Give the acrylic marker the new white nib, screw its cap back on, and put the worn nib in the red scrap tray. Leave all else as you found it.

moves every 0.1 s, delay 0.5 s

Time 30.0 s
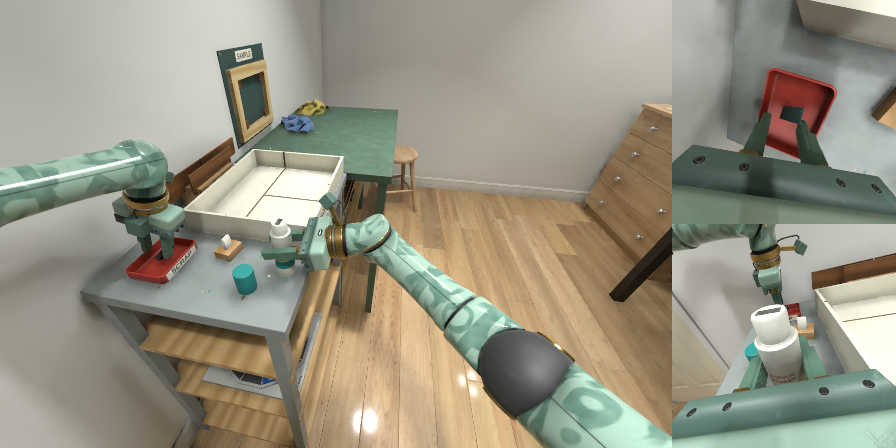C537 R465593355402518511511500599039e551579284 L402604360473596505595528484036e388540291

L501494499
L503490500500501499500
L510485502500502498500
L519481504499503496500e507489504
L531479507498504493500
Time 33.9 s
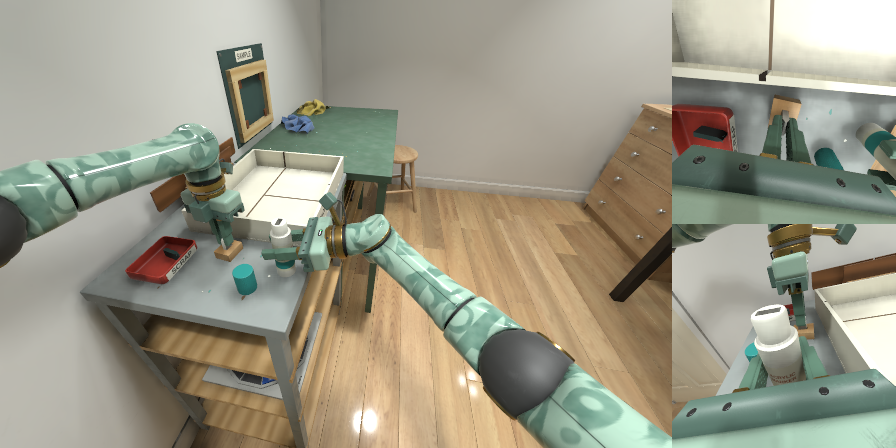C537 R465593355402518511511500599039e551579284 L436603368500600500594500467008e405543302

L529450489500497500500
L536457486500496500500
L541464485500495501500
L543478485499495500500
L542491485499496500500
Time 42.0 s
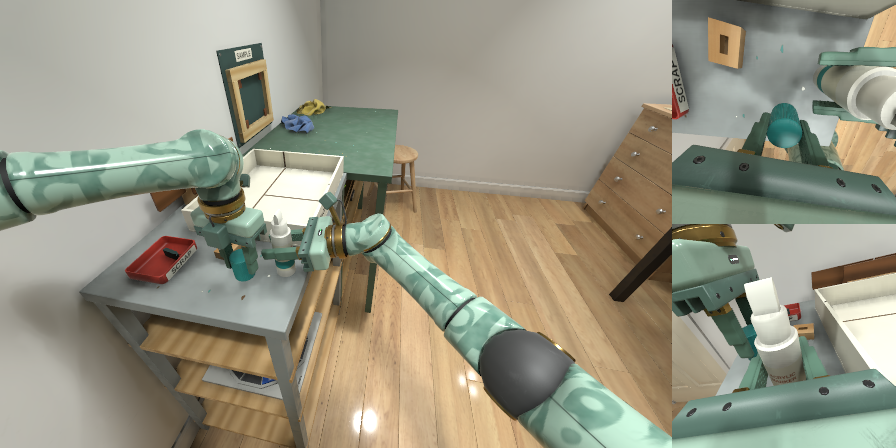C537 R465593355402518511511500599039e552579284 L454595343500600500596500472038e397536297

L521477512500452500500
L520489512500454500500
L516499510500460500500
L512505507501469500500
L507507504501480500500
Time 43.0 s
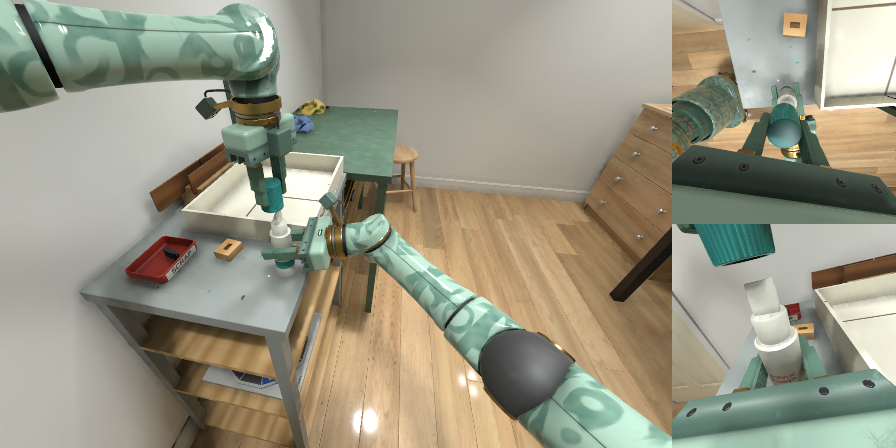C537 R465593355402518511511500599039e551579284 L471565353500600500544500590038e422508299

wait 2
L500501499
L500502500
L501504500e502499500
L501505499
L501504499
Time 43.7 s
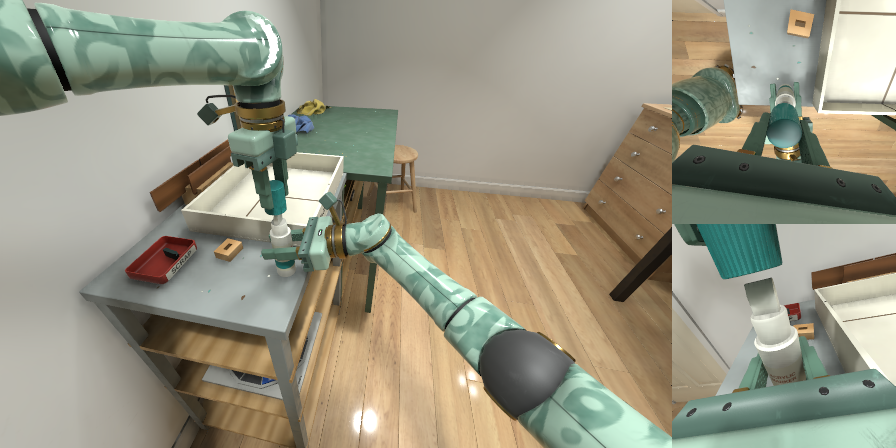C537 R465593355402518511511500599039e551579284 L472566354500600500539500592038e423509300

L500504499
L500505499
L500505499
L500505499
L500505499
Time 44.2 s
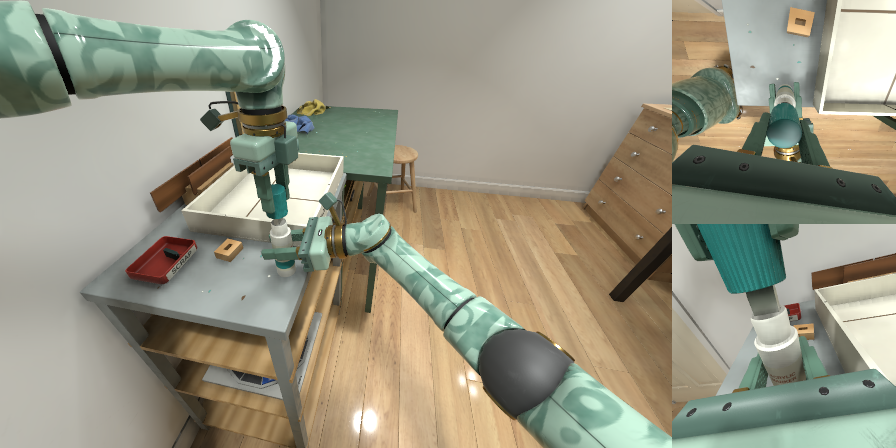C537 R465593355402517511511500599039e551579284 L472568354500600500539500592038e424509300

L500504499
L500504499
L500505499
L500505500
L500505500
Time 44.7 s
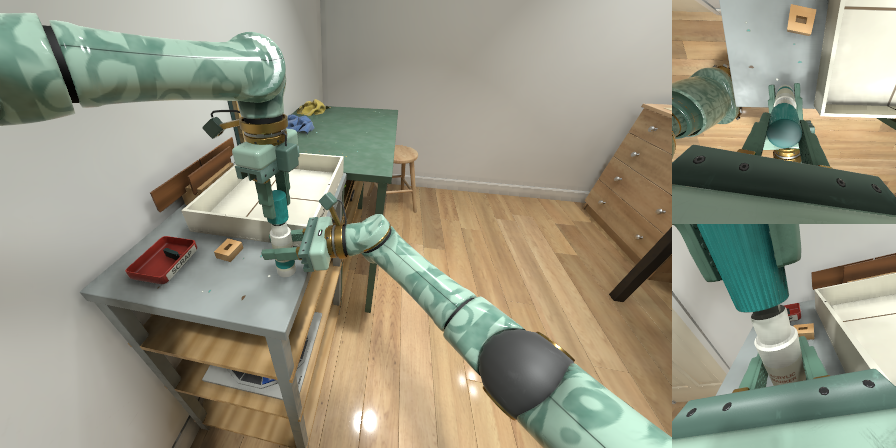C537 R465593355402518511511500599039e551579284 L472571354500600500539500592038e423510301

L500505499
L500504499
L500504499
L500505499
L500505499
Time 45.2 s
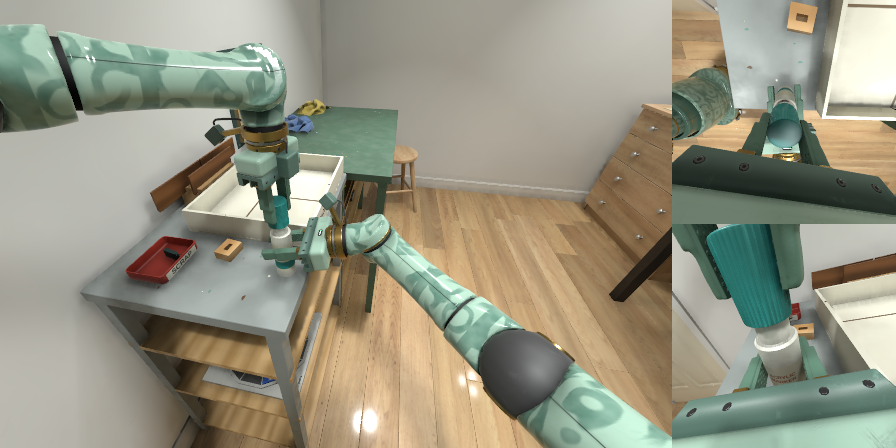C537 R465593355402518511511500599039e551579284 L472574354500600500539500592038e423512301

L500505499
R500499499500500500500 L500499499500500500500
hold
hold
hold
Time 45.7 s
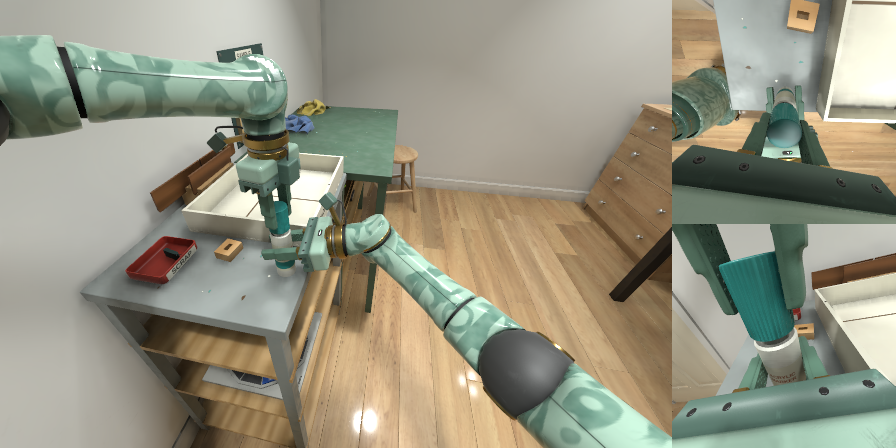C537 R465593355402517511511500599039e551579284 L472577354500600500539500592038e422513302

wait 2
L500500499500523500500
L500500499500546500500
L499500500500555500500
L499500500500556499500
L500500500501556499500
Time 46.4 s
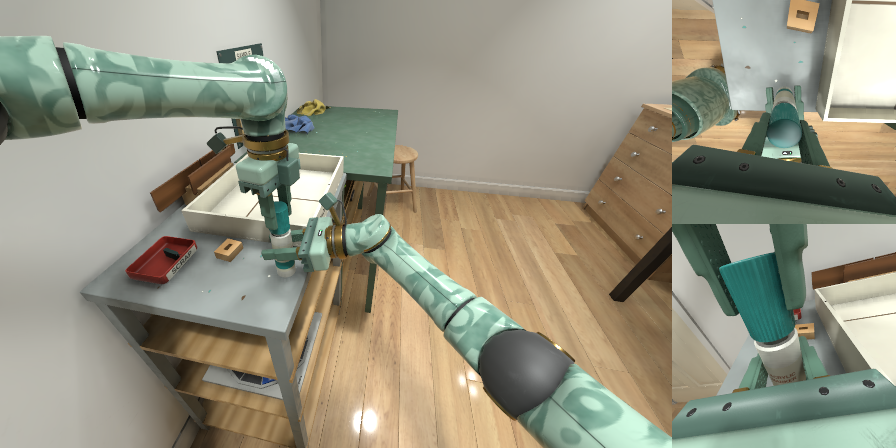C537 R465593355402518511511500599039e551579284 L472577354500600500539500592038e422513302

L500500500501556499500
L500499500501556499500
R499499499 L501499500501557499500
L501499500501556499500
L501499500500556499500
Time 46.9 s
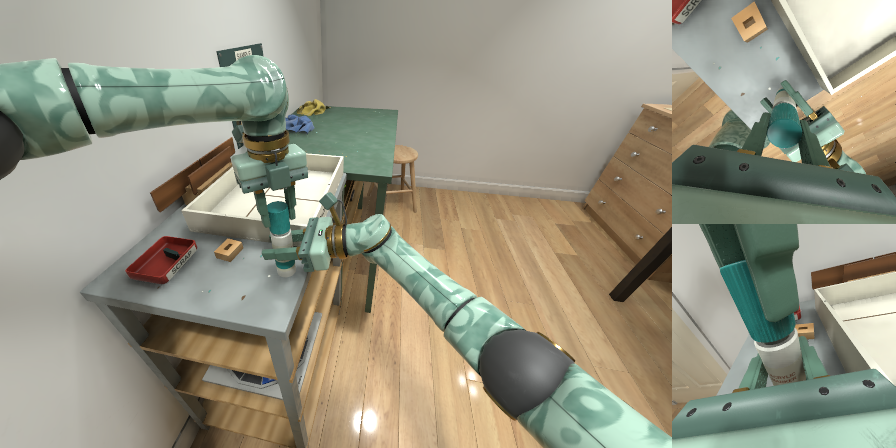C537 R465593355402518511512501599039e551579284 L472577354500600500591500541038e420519303

L501499500500557499500
L502499500500556499500
L502499499500557499500
L502499499500556499500
L502499499500557499500
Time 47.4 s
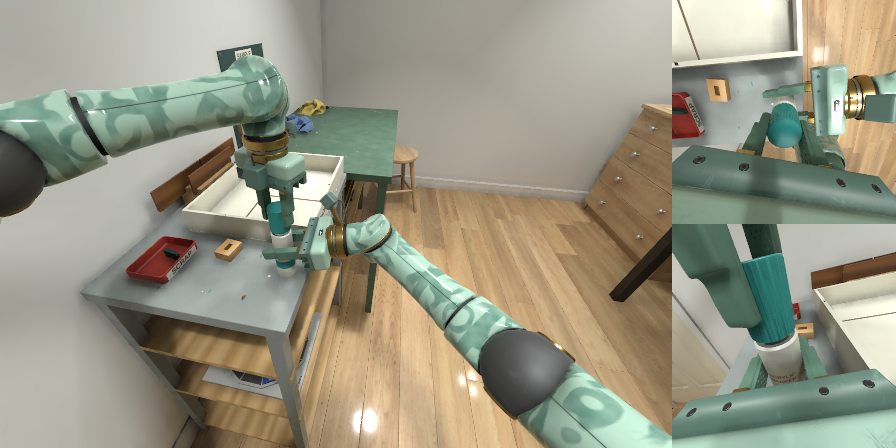C537 R465593355402517511512500599039e551579284 L472578354499600500582501443038e418528305

L502499499500556499500
L502499499500556499500
L501499498500557499500
L501499498500557499500
L501499499500556500500
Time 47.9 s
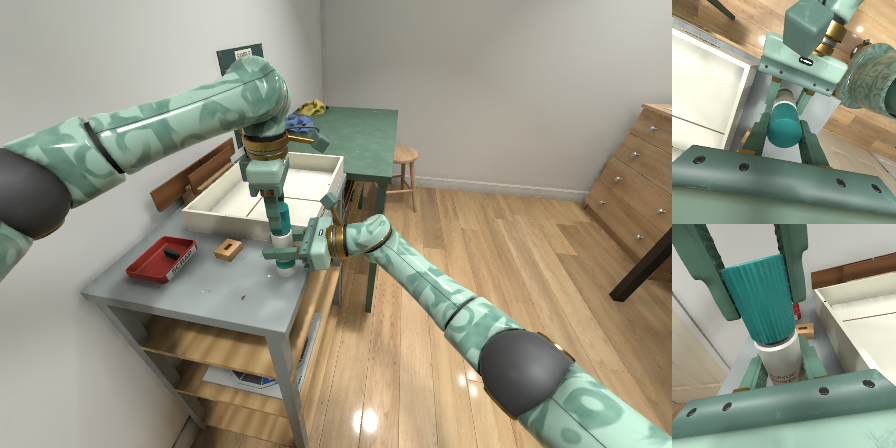C537 R465593355402517511512501599039e551579284 L472578354499600500501500400038e419536307

L501499499499556500500e504505501
L501499499499557500500e501500500
L501498498500557500500e500498500
L500498498500557500500e500499500
L500499498500556501500e500499500
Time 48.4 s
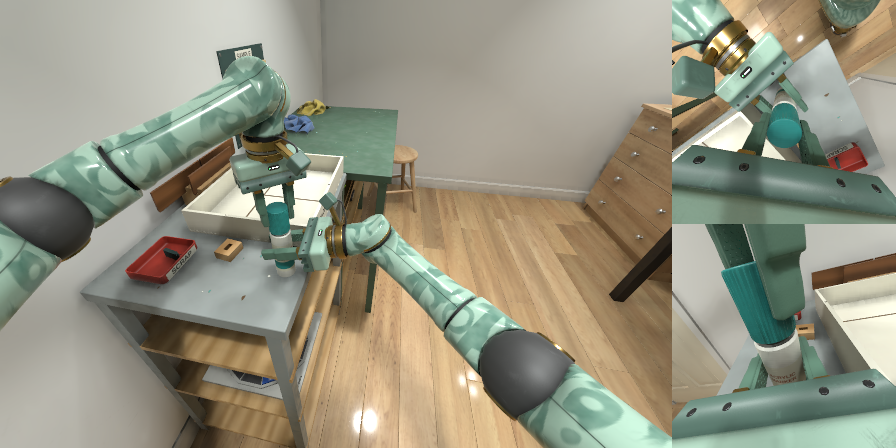C537 R465593355402517511511500599039e551579284 L472578354500600501409500458038e420544307

L500499499500553501511
L500499499500531501500e501500500
L500499499500506500500
L500499499500477500500
L500499499500455500500
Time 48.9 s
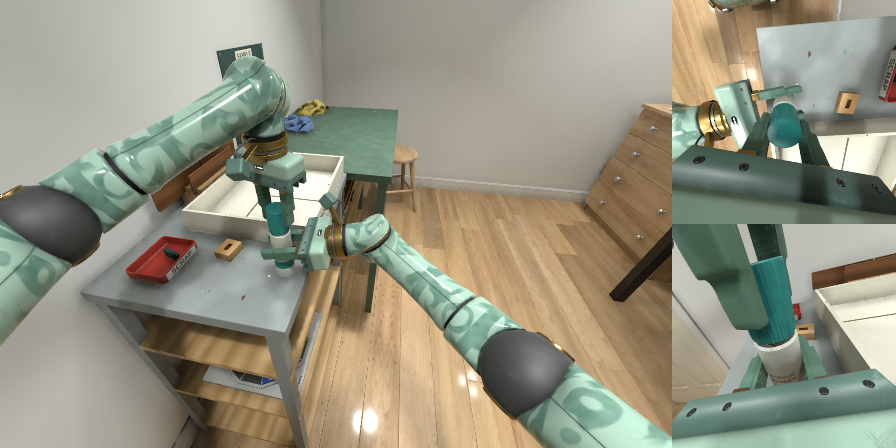C537 R464593355402517511511500599039e551579284 L472578354500600500417500556038e421546307

L500499499499444500500
L500499499499440500500
L500499499500440500500
L500499499500439500500
L500499499500440500500
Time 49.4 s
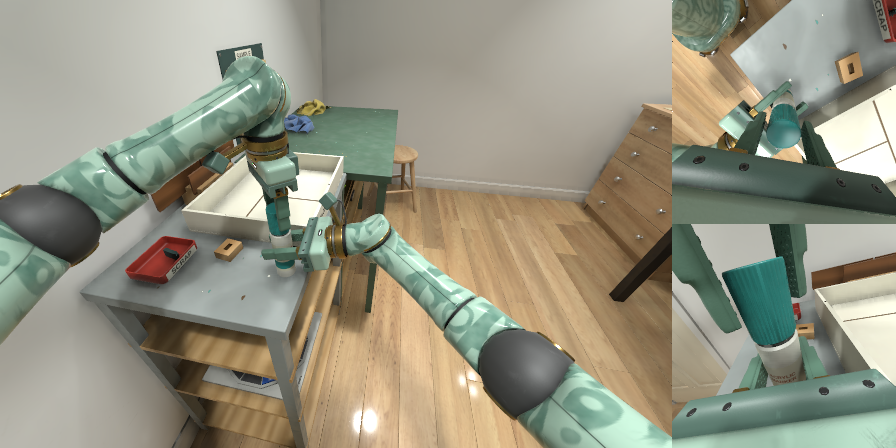C537 R465593355402518511511500599039e551579284 L472578354500600500441500581049e421545307

L500499499500439500500
L500499499500440500500
L500499499499440500500
L501500498499439500500
L501500499500440500500
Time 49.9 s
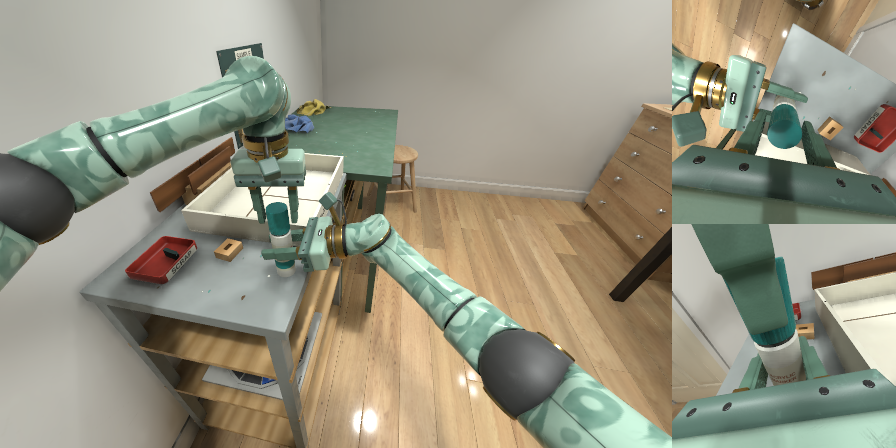C537 R465593355402517511511500599039e551579284 L472578354500600500401500487049e418536306

L500499499500440500500
L500499499499439500500
L500499498499439500500
L501499499500439500500
L500499499500441500500
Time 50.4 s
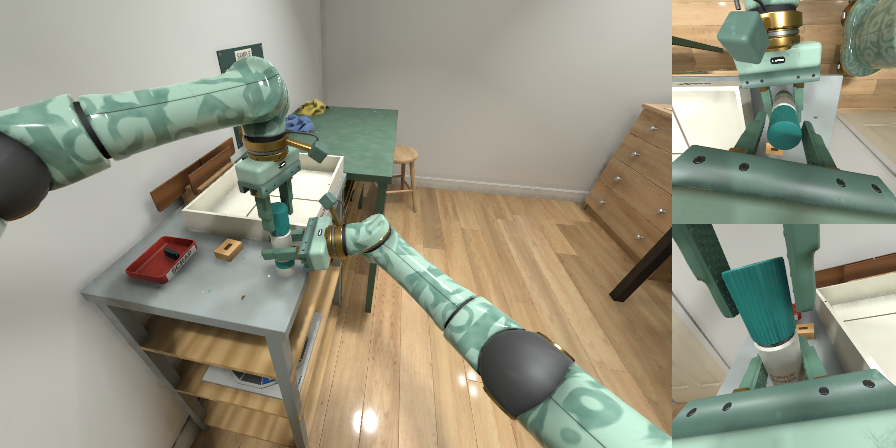C537 R465593355402517511511500599039e551579284 L472578354500600500468500405049e418528305

L500500499499440501500
L500500499499440501500
L500499499500440500500e502494499
L500498499500440500500e498499500
L500499499500440500500e499500501
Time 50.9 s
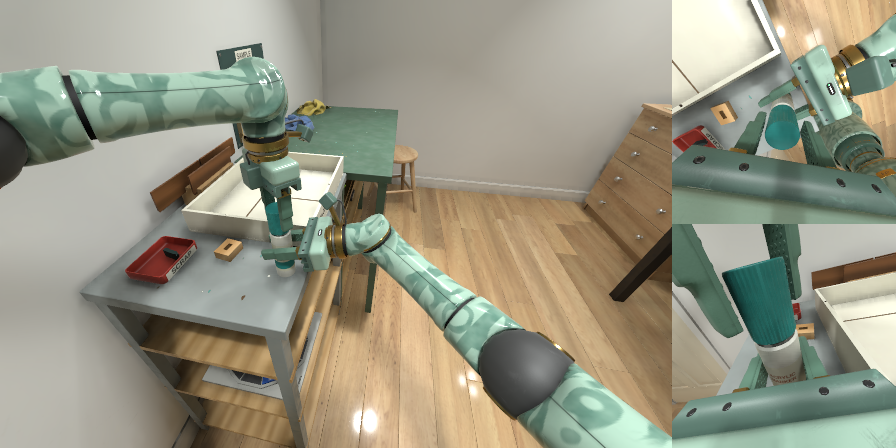C537 R465593355402517511511500599039e551579284 L472578354500600500571500430049e420520303

L500499499500440501500e501499500
L500500499500440501500
L500500499500439500500
L500499499500443500475
L500499499500467500500
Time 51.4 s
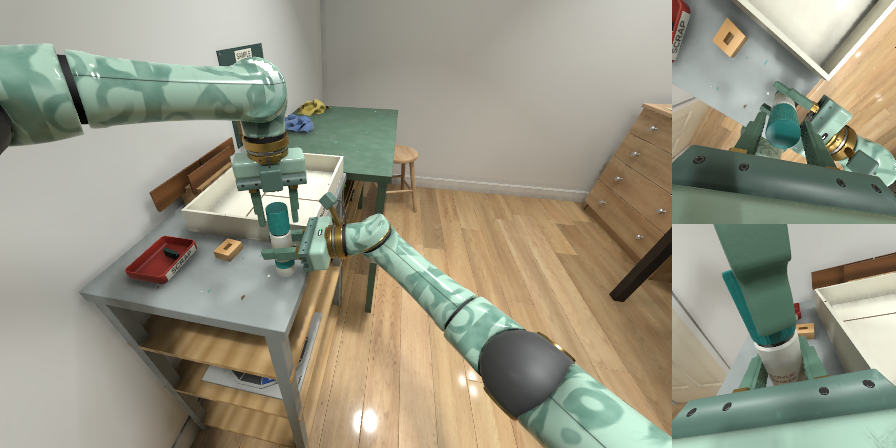C537 R465593355402518511511500599039e551579284 L472578354500600500595500533049e421515302

hold
L500499499499501500500
hold
hold
hold
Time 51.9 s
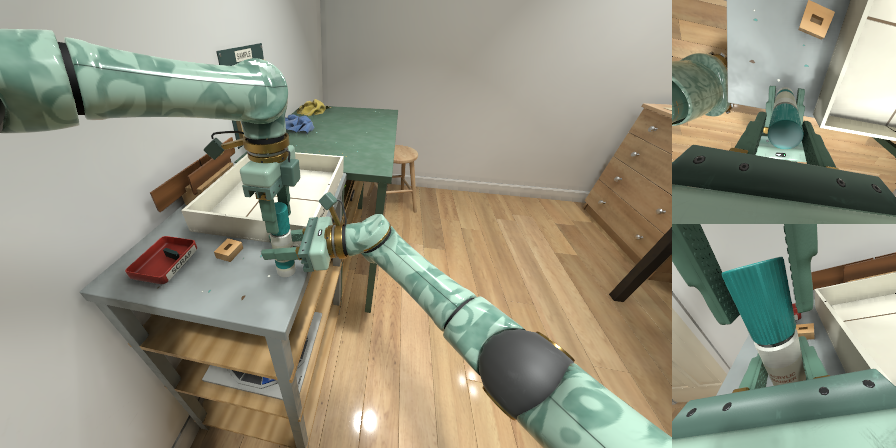C537 R464593355402517511511500599039e551579284 L472578354500600500514500599038e424511301

L500499498500525500500
L500499499500549500500
L499499499500559500500
L499499500500559499500
L500499500501559499500
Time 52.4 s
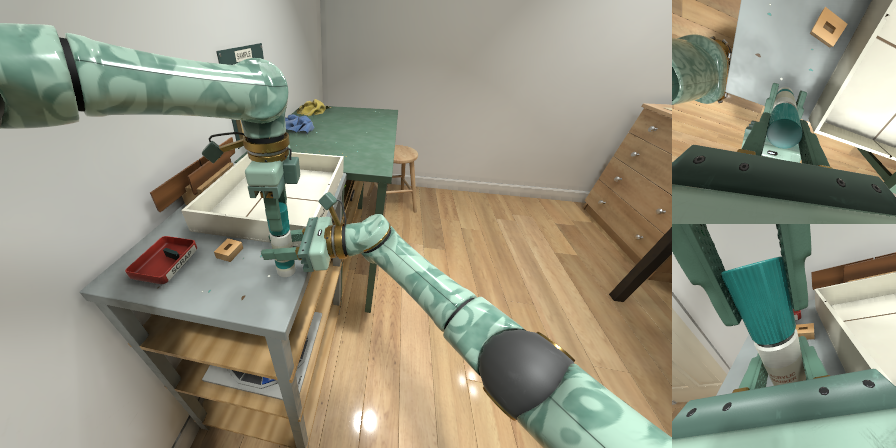C537 R465593355402518511512500599039e551579284 L472578354500600500506500600038e424510301

L500499500501559499500e494514503
L500499500501559499500
L500498500500559499500
L501499500500559499500
L501499500501559499500
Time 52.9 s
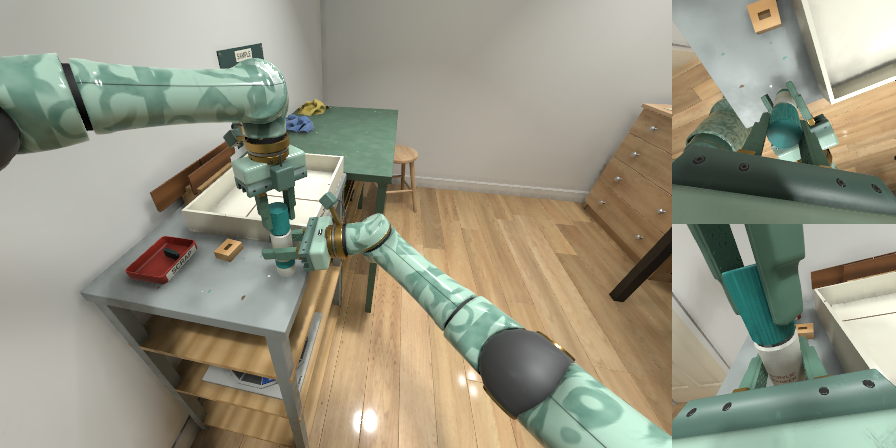C537 R465593355402518511512501599039e551579284 L472578354500600500582500557038e421517303

L501498500501559499500
L501498500500559499500
L502498500500560499500
L502499499500559499500
L502498499500559499500
